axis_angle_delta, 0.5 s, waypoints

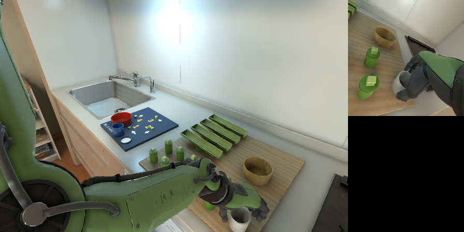R 364 -505 60, 9 -8 -99, 77 -63 12, 64, tips 15 7 125, 21 85 125, 4 85 125, -13 86 122. Base. Camera 20 -570 532, 68 55 -48, 62 -79 -3

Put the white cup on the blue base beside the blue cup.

position: 0.0 0.0 -0.7; gripper: 4.7; thumb: 0.0 0.8 0.0; index: 0.0 -1.0 0.0; middle: 0.0 -1.0 0.0; ring: 0.0 -1.0 0.0
base: 0.0 0.0 0.0
